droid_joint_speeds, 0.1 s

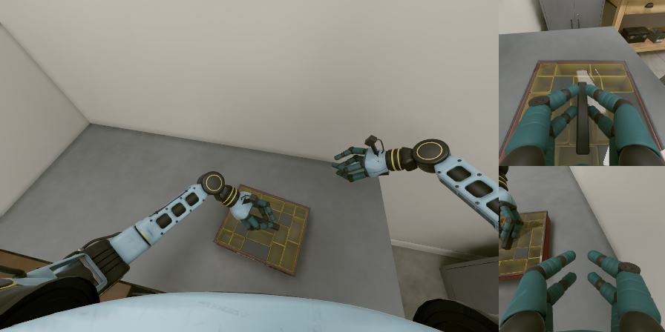R joints 21 65 -34 92 110 -53 22, 501 -271 181, 31 68 -67, 91 -42 0, 15, tips 19 -16 131, 19 16 131, -19 16 131, -19 -16 131. L joints 15 21 -44 90 79 -70 10, 336 -42 85, -26 -77 -58, -95 32 0, 5, tips 19 11 131, 19 -11 131, -19 -13 132, -19 15 133. Torso joints 878. Base. Head 3 56. Camera 124 3 707, 56 3 -83, 5 -100 0

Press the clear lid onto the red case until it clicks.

[0.00, 0.00, 0.00, 0.00, 0.00, 0.00, 0.00, 0.86, 0.000, 0.000, 0.000, 0.000, 0.000, 0.000, 0.000, 0.000, 0.000, 0.000, 0.000, 0.000, 0.00, 0.01, -0.03, 0.05, -0.06, -0.01, 0.10, 0.96, 0.000, 0.000, 0.000, 0.000, 0.000, 0.000, 0.000, 0.000, 0.000, 0.000, -0.012, -0.013, 0.001, 0.000, 0.000, 0.00, 0.00, 0.00]
